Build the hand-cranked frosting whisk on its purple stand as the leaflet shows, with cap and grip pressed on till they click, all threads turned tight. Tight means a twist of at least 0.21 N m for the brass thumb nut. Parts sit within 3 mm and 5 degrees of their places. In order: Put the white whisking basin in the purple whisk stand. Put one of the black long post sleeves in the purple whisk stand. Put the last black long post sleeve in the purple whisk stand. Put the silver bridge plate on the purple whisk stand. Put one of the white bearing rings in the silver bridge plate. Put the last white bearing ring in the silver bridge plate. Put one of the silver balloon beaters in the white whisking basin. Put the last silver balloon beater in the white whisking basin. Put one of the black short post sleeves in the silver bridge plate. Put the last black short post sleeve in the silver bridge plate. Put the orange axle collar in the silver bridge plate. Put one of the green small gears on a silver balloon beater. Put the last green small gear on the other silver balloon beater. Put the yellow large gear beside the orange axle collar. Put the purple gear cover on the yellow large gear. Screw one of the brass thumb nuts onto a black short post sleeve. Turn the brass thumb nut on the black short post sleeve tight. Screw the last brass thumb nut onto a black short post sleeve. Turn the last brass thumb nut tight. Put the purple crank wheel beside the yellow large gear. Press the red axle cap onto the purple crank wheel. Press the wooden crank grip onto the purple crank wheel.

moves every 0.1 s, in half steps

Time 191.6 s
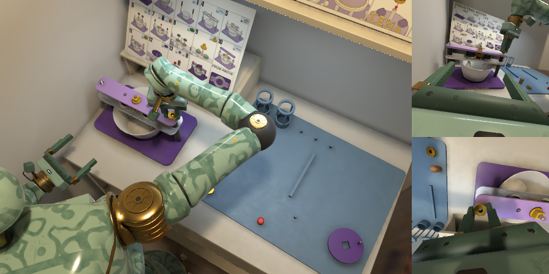C564 R468756390501600501401501516027e525698346 L400760367570494571572500430110e349770256

hold
R500500500
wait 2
R500500500500546500500
R500500500500590500500
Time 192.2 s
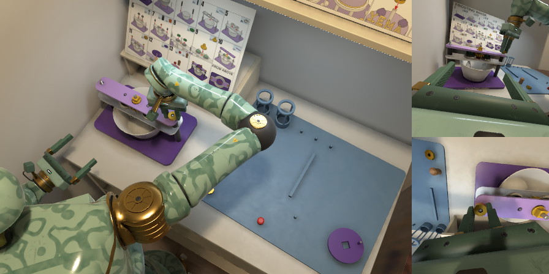C564 R468757390501600501405501530027e525699346 L400760367570494572572500430110e349770256

R500500500500604500500
R500500500500606500500
R500500500502606499500
R500500500502606499500
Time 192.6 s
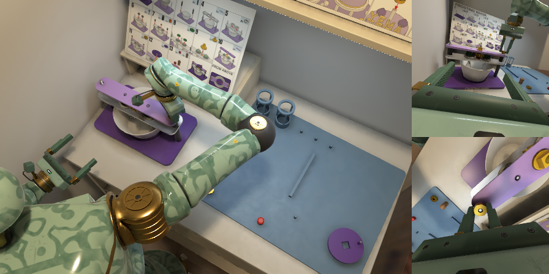C564 R468757390501600501455500589027e525701346 L400760367570494572572500430110e349770256

R500500500500606500500
R500500500501606502500
R500500500502608499500
R500502500502608499500
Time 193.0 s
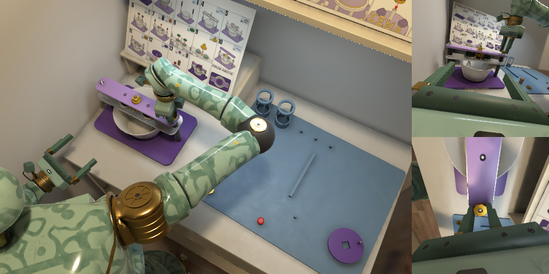C564 R468757390501600500535499594027e525703345 L400760367570494572572500430110e349770256

R499502498502606499500
R499502498502606499500
R499502498502606499500
R499502498502606499500
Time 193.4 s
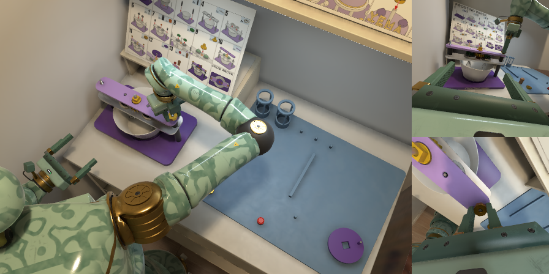C564 R468757390501600501592499539027e525705345 L400760367570494571572500430110e349770256

R499502498500606500500
R499502498500606500500
R499502498500606500500
R499502498500606500500
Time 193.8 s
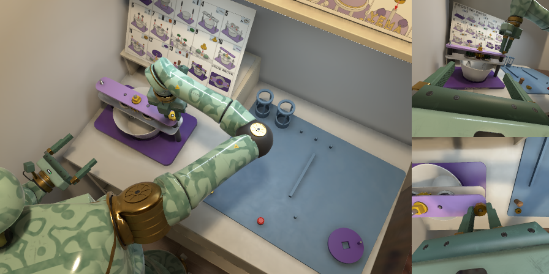C564 R468757390501600501591499459027e524707345 L400760367570494571572500430110e349770256

R499502498502606499500
R499502498502606499500
R499502498500606500500
R497502499501606502500
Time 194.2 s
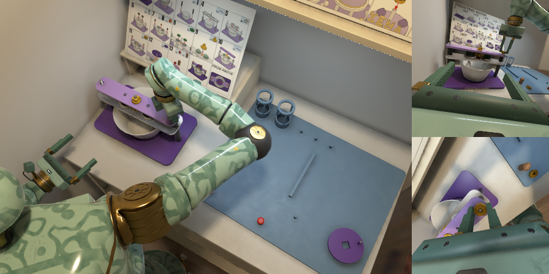C564 R468757390501600501533500406027e524711345 L400760367570494571572500430110e349770256

R498502501501606502500
R498502501501606502500
R500502500501606502500
R500502500500600500500
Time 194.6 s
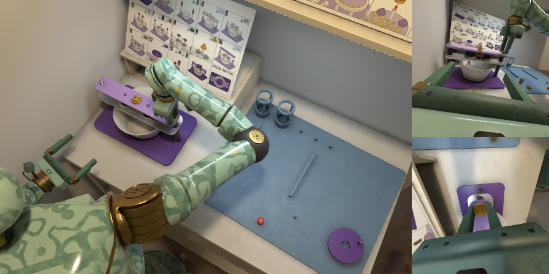C564 R468757390501600501454501411027e523715344 L400760367570494572572500430110e349770256

R500502500500562500500
hold
R498502501500502500500
hold
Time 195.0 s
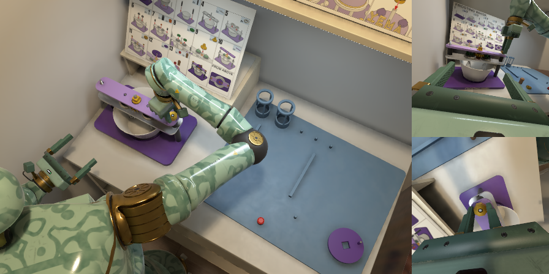C564 R468757390501600500432501427027e522716344 L400760367570494571572500430110e349770256

R500502500500500500515
hold
hold
hold
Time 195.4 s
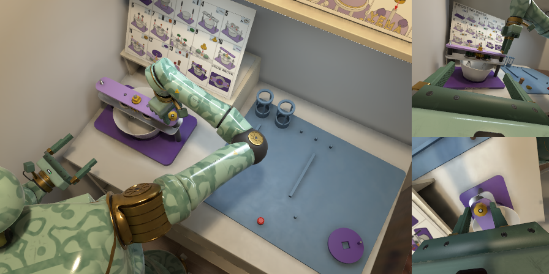C564 R468757390501600500431501427042e522716344 L400760367570494572572500430110e349770256

R499498498500492500500
R499498498500456500500
R500498500500416500500
R500498500500400500500
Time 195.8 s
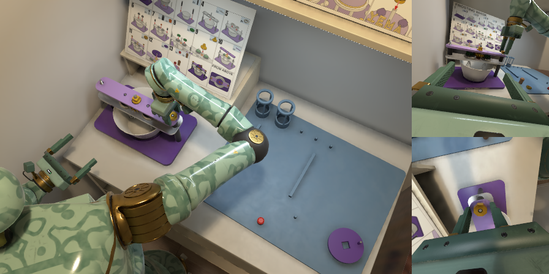C564 R468757390501600500459501409042e523714344 L400760367570494572572500430110e349770256

R500498500500398500500
R500500500500398500500
R500500500500398500500
R500498500500398500500
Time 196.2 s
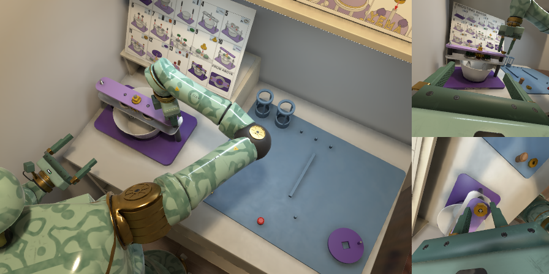C564 R468757390501600501535500406042e524710345 L400760367570494572572500430110e349770256

R499498498500398500500
R499498498500398500500
R500498500500398500500
R500500500498398501500
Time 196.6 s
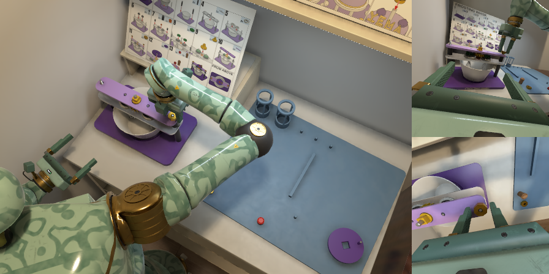C564 R468757390501600501591499459042e524707345 L400760367570494572572500430110e349770256

R500500500498398501500
R499498498500398500500
R501498497500398500500
R502498499500398500500
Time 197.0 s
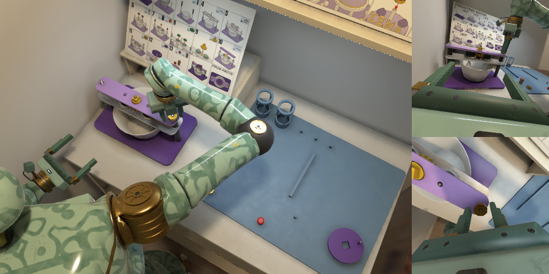C564 R468757390501600501594499535042e525704345 L400760367570494572572500430110e349770256

R500498500500398500500
R499500498500398500500
R499500498500398500500
R500498500500398500500
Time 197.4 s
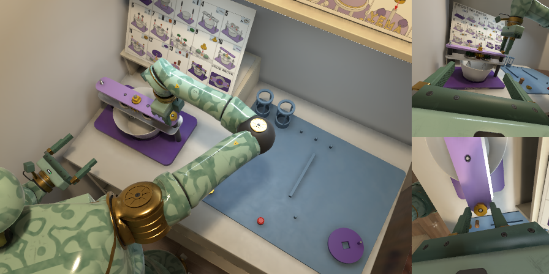C564 R468757390501600501541498591042e525702345 L400760367570494572572500430110e349770256

R500498500498398501500
R500498500498398501500
R500500500500398500500
R500500500500398500500
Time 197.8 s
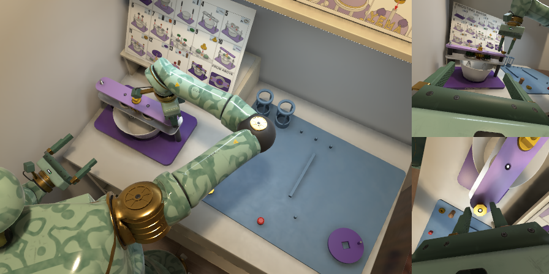C564 R468757390501600501465499594042e525701345 L400760367570494572572500430110e349770256

R500498500500398500500
R499498498499398498500
R499498498499398498500
R500498500500396500500
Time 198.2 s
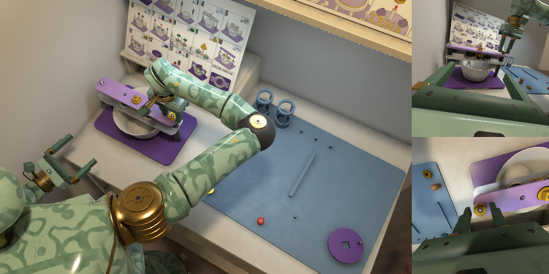C564 R468757390501600501409501542042e525699346 L400760367570494572572500430110e349770256

R502498499500404500500
R501500497500442500500
R500500500500480500500
hold
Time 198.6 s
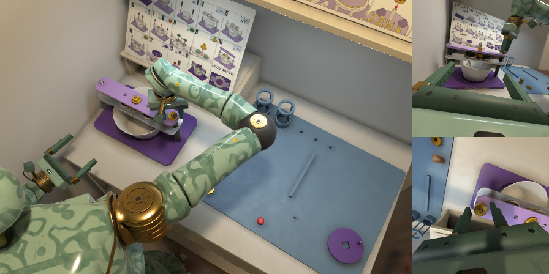C564 R468757390501600501400501496042e525698346 L400760367570494572572500430110e349770256

hold
R499498498500502500460
R499498498500502500460
R500500500500500500472
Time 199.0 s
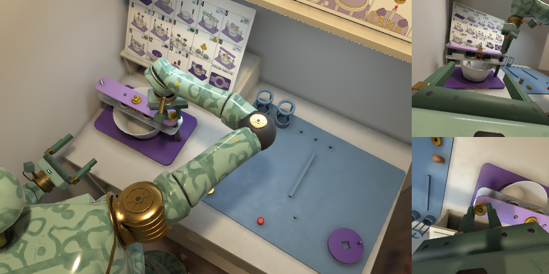C564 R468757390501600501400501497028e525698346 L400760367570494572572500430110e349770256

hold
R500500500500508500500
R500500500500544500500
R500500500500582500500
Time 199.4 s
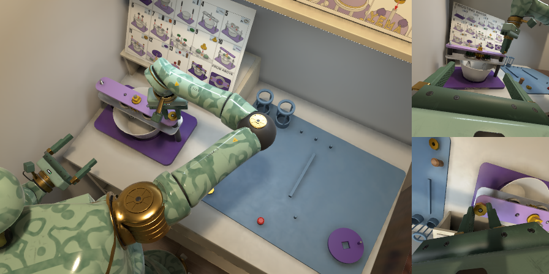C564 R468757390501600501401501511027e525699346 L400760367570494571572500430110e349770256

R500500500500598500500
R500500500500602500500
R500500500500602500500
R500500500503602501500
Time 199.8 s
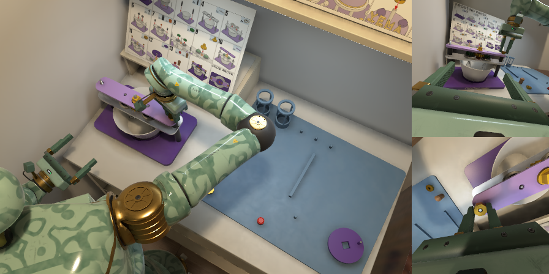C564 R468757390501600500436500577027e525700346 L400760367570494572572500430110e349770256

R500500500503604501500
R500500500500602500500
R500500500500602500500
R500500500503602501500
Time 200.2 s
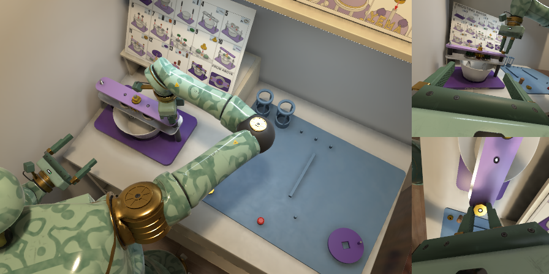C564 R468757390501600500509499600027e525702345 L400760367570494572572500430110e349770256

R500500500502602499500
R500500500500602500500
R500500500502602499500
R500500500502604499500
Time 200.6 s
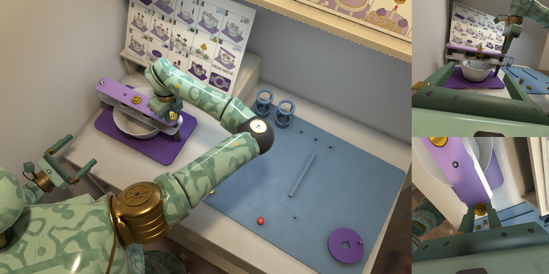C564 R468757390501600500577499564027e525704345 L400760367570494572572500430110e349770256

R500500500502604499500
R499500498502602499500
R499500498502602499500
R499500498502602499500e500504500
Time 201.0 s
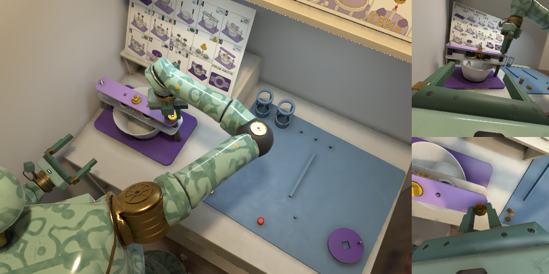C564 R468757390501600501600499490027e525706345 L400760367570494571572500430110e349770256

R499500498500602500500
R499500498500602500500
R499500498500602500500
R499500498500602500500
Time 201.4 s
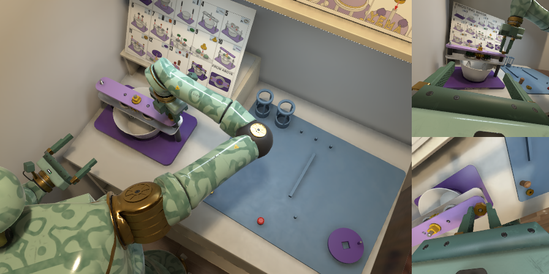C564 R468757390501600501564500423027e524708345 L400760367570494571572500430110e349771257

R499500498500602500500
R499500498500602500500
R500500500500604500500
R500500500502602499500
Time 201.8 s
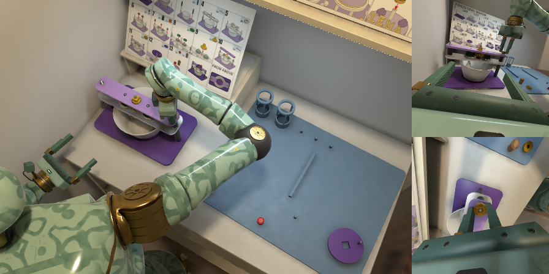C564 R468757390501600500490500400027e524711345 L400760367570494571572500430110e349771257

R500500500502602499500
R500500500500596500500
R500500500501560502500
hold
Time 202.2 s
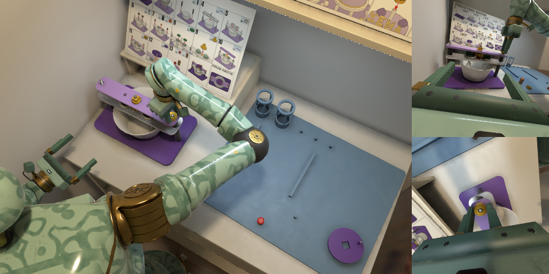C564 R468757390501600501432501426027e523715344 L400760367570494571572500430110e349771257

hold
hold
R500500500500500500515
hold
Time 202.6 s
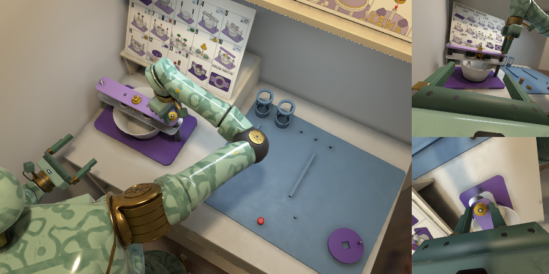C564 R468757390501600500432501427042e523715344 L400760367570494572572500430110e349771257

hold
hold
R499500498500476500500
R499500498500434500500
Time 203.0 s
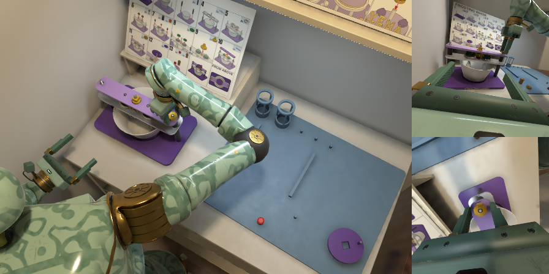C564 R468757390501600500443501418042e523714344 L400760367570494571572500430110e349771257

R500498500500406500500
R502498499500398500500
R500498500500398500500
R499500498500398500500
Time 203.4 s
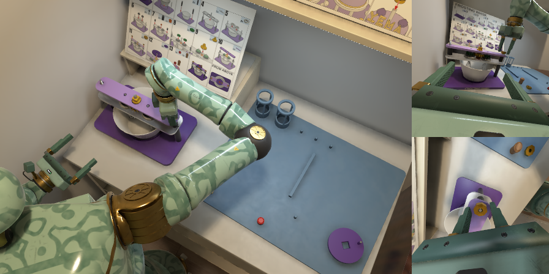C564 R468757390501600501517500401042e524710345 L400760367570494572572500430110e349771257

R500500500500398500500
R500498500500398500500
R500498500500398500500
R499498498500398500500
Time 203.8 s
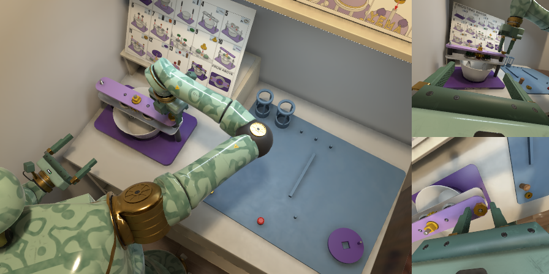C564 R468757390501600501581499442042e524707345 L400760367570494572572500430110e349771256

R500498500500398500500
R499500498500398500500
R500500500500398500500
R500498500500398500500
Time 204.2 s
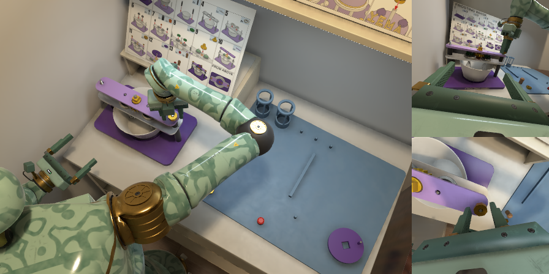C564 R468757390501600501599499517042e525705345 L400760367570494572572500430110e349771257

R500498500500398500500
R499500498500398500500
R499500498498398501500
R500498500498398501500
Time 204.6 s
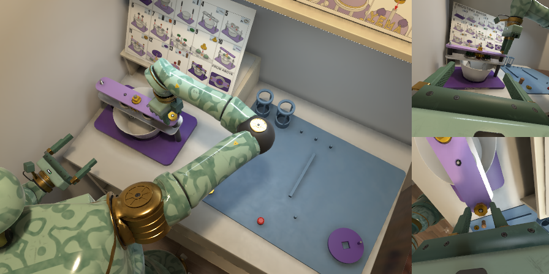C564 R468757390501600501558499581042e525703345 L400760367570494572572500430110e349771257

R500498500500398500500
R502500499500398500500
R502500499500398500500
R500498500500398500500
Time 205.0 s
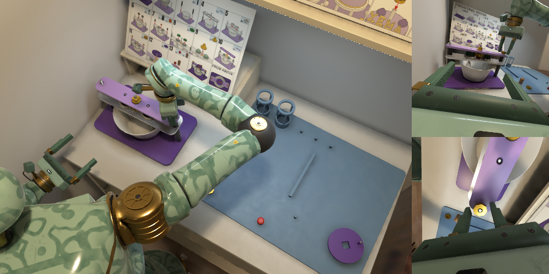C564 R468757390501600501484499599042e525701345 L400760367570494572572500430110e349771257

R499498498500398500500
R499498498500398500500
R500500500499398498500
R500500500499398498500
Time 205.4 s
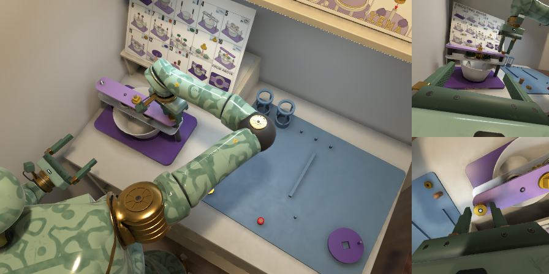C564 R468757390501600501419500558042e525700346 L400760367570494572572500430110e349771257

R500498500500398500500
R500498500500398500500
R499500498500420500500
R499500498500462500500
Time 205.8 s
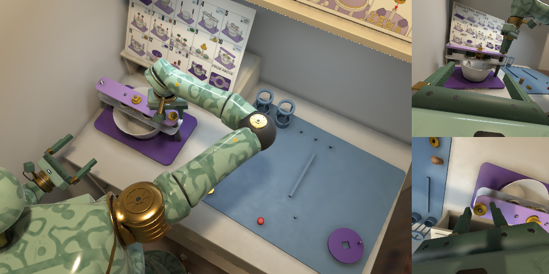C564 R468757390501600501400501497042e525698346 L400760367570494571572500430110e349771257

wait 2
R500498500
hold
R500498500500500500460
R499500498500500500460
